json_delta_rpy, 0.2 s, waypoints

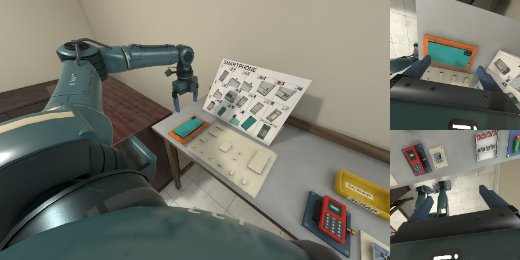R 330 -340 259, 0 0 -100, 0 -100 0, 110. L 465 446 128, 0 -2 -100, 100 1 0, 110. Base. Camera 91 56 460, 54 49 -68, 67 -74 0

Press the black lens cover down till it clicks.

{"done": true}
